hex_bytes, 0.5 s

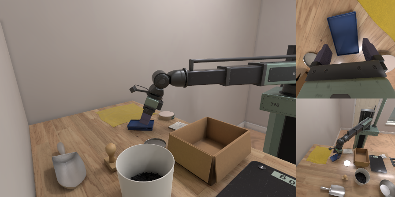R -20 283 676, -37 93 6, 14 0 99, 85. Base. Camera 336, -1 28 96, 100 4 0

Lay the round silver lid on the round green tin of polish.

7B26CA7F586C7FF6F8000800800800
